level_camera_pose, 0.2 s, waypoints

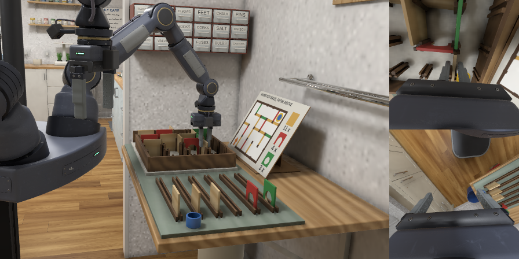R -193 140 774, 0 100 0, 22 0 98, 110. L 55 399 1492, 0 100 0, 96 0 27, 19. Base. Camera 1265, 1 22 97, 100 -4 0
R452535444500600500522500598110 L514600623500600500596500527019 B500500500

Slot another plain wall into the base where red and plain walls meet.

hold
